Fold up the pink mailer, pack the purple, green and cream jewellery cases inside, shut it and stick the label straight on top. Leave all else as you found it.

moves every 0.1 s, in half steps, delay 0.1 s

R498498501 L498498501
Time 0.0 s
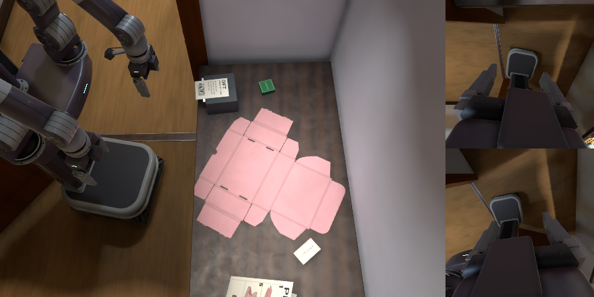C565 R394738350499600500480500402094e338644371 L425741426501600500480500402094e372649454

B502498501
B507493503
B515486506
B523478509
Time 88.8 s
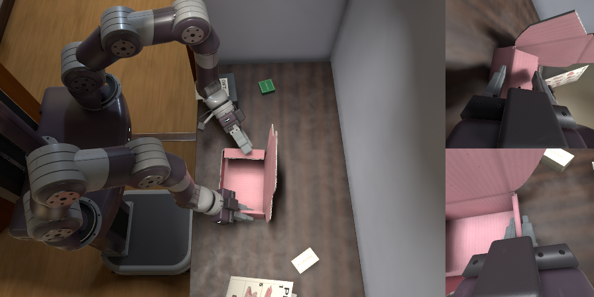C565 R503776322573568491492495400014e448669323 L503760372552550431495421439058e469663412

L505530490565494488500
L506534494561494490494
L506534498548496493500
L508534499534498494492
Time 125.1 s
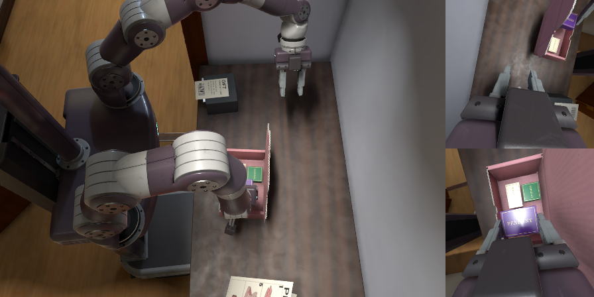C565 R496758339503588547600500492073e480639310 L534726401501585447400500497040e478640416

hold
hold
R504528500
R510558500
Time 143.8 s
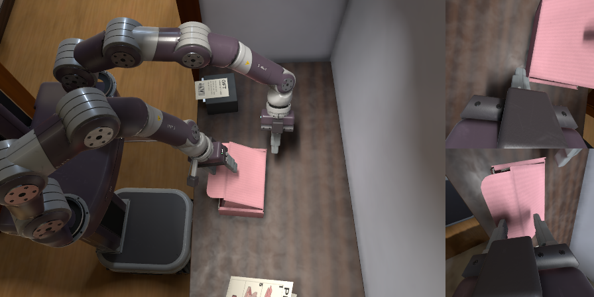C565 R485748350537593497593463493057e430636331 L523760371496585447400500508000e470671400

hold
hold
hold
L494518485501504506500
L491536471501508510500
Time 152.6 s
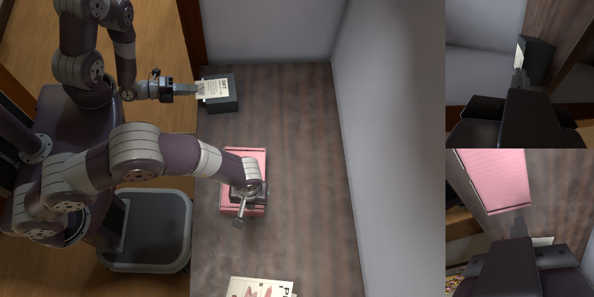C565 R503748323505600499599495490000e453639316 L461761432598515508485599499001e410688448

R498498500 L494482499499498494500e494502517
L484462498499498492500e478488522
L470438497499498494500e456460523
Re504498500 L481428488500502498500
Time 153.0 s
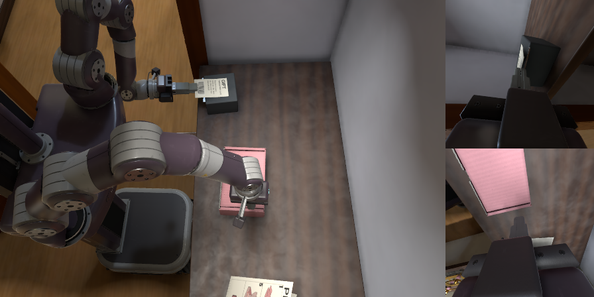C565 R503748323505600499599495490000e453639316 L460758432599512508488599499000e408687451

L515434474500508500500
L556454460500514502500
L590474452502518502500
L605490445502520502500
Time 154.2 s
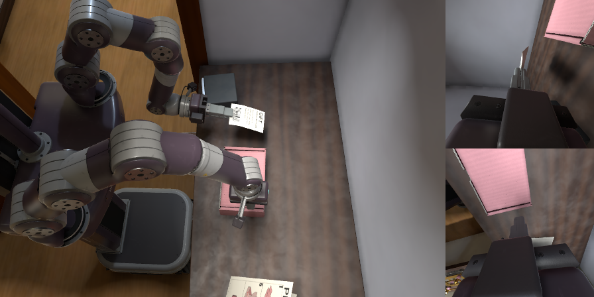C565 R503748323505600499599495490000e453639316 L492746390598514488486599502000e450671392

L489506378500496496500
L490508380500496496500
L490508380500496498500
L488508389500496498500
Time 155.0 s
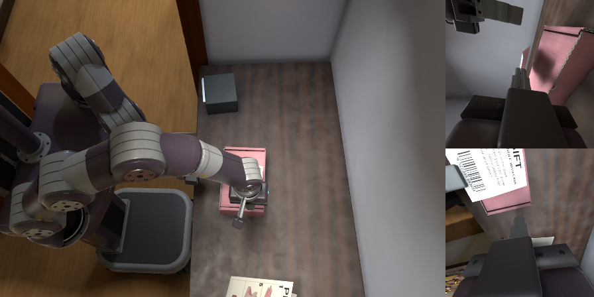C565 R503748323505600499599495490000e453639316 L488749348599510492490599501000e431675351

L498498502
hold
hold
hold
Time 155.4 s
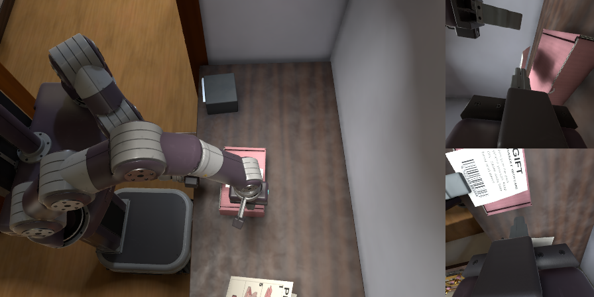C565 R503748323505600499599495490000e453639316 L488749347599510492490599501000e431675350

L500498502
L500498504
hold
hold
hold
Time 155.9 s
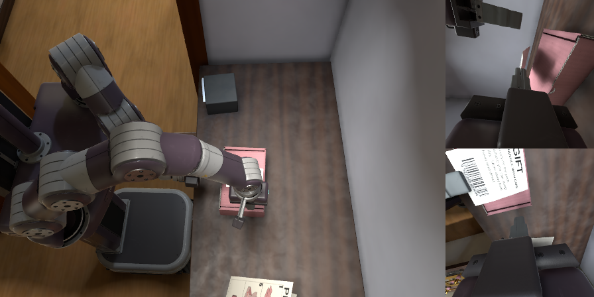C565 R503748323505600499599495490000e453639316 L489749347599510492490599501000e431675351

R507508525500500498500 L496514498
R518520552499498494500 L494528499500500498500
R526530574499496492500 L494534499
R529534581501496492500 L494530501500500502500
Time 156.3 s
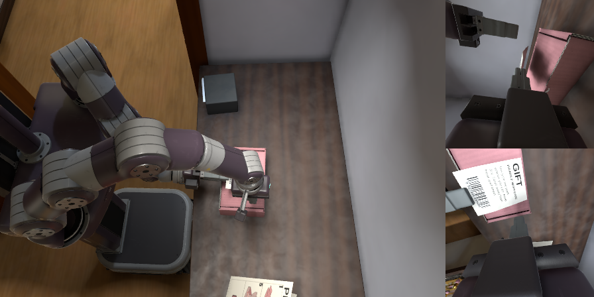C565 R506751329507600499599492491000e455641319 L488753347599510492490600501000e431678350

R521544570501498492500 L492526501501500506500
R511550549499498494500 L492524501501500508500
R505548528 L492526501501500510500
R499540512 L492522501501500510500
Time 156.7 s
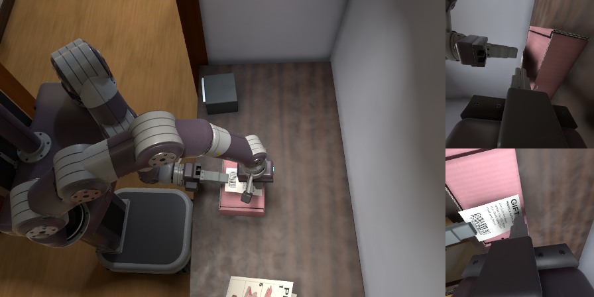C565 R510761342511599498599489492000e457651328 L487759347599514492487599501000e430682349

R498530504 L494514501
R498520500 L496504500500500502512
R498512500 L498496500500500502500
L498490500500500504500
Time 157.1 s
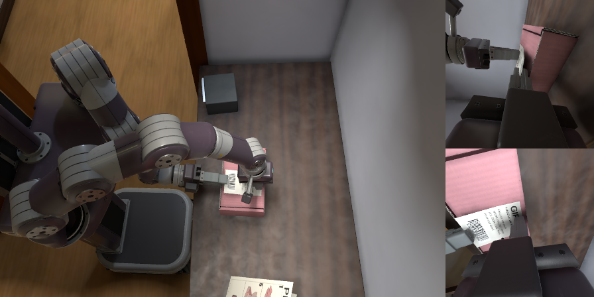C565 R510766343512599499599488492000e459656329 L487761347598517492483599502012e430683349

hold
L500496502498500504500
L490498501500500516500
L476496504503500530500
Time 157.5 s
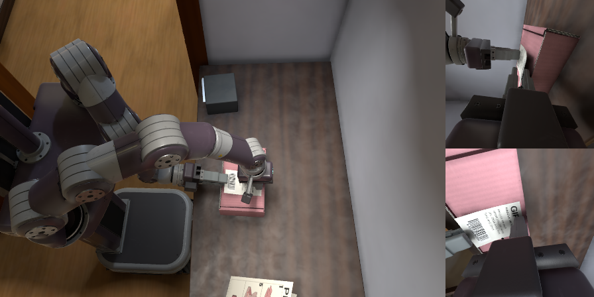C565 R510766343512599499599488492000e459656329 L486760347598521492479598501012e430681349

L473490515504500536500
R496506500 L479484530502500534500
R494492501 L490478555501498530500
R488480499 L500472576503498526511
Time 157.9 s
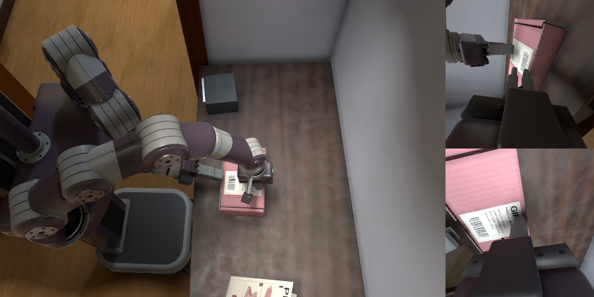C565 R510766343512599499599488492000e459656329 L482758351590543492457590503012e430667352

R466480502 L510466597502500518500
R446488504 L515464609501500508513
R448502505 L520468613
R466512504 L521470608500498500506
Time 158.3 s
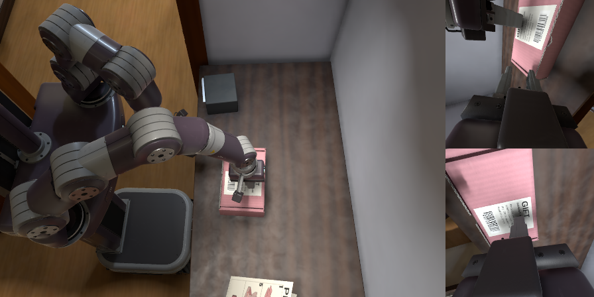C565 R503763343512599499599488493000e456651330 L484752372585553493447585504034e439654369

R484520500 L520476592
R494518499 L515480569
R496496498 L508488537
R488478499
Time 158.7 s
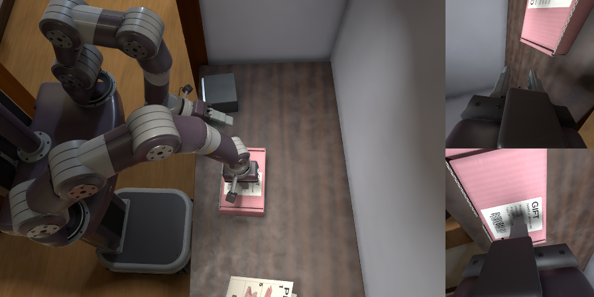C565 R500766344512599499599488493000e456651331 L488747389584553493447585504040e444648390

R466478500
R444490502 L498498498
R448506503
R468516501
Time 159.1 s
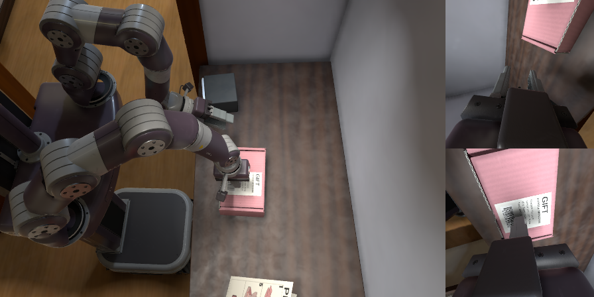C565 R492763344512599499599488493000e452646331 L488747390585553494447585504040e444648392

R488522499
R496518498
R500488496
R499462486500500500511
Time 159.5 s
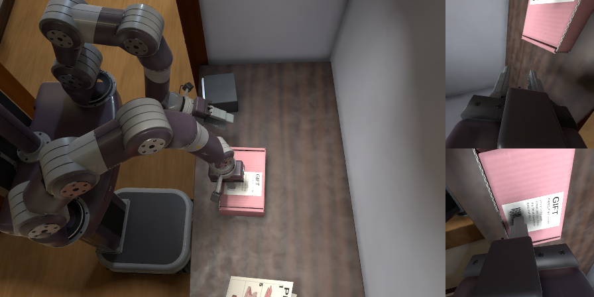C565 R490766345512599499599488493000e452647333 L489747390585553494447585504040e444648392

R501446456500500502500
R502448419500500504513
R503456397501500506500
R502460387501500506511
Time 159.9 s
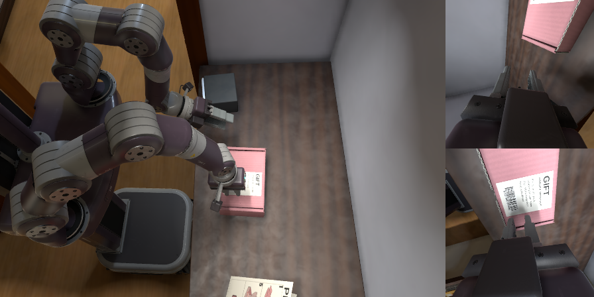C565 R490757333510599499599490493023e450640326 L488747390585553494447585504040e444648392

R504462387501500506500
R503464391499500506507
R503468409498500504500
R501476430
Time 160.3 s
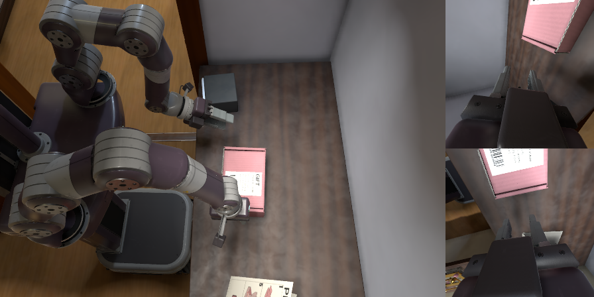C565 R491749311506600500600494493041e449634310 L489747390585553494447585504040e444648392

R500486460498500502500
R498494484
hold
hold
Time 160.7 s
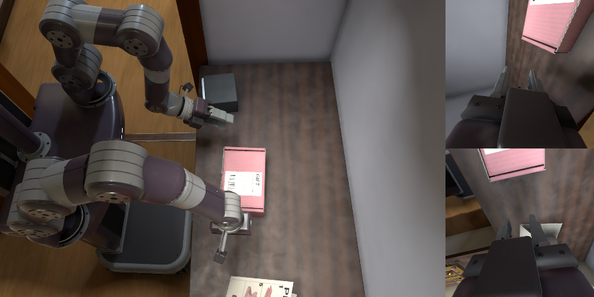C565 R491747304505600500600495493041e448632305 L488747390585553494447585504040e444648392

hold
hold
hold
hold
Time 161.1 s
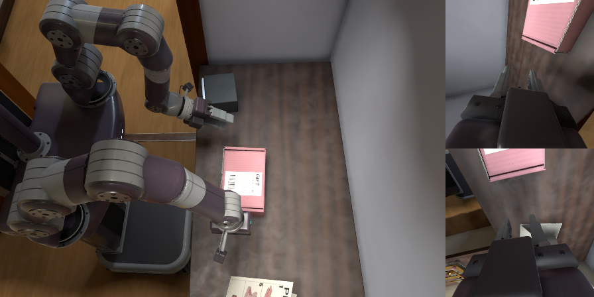C565 R491747304505600500600495493041e448632305 L488747390585553494447585504040e444648392

hold
hold
hold
hold
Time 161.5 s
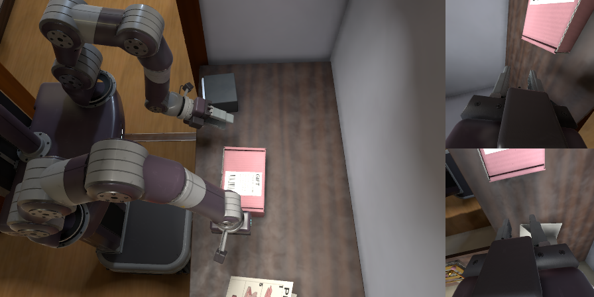C565 R491747304505600499600495493041e448632305 L489747390585553494447585504040e444648392

done
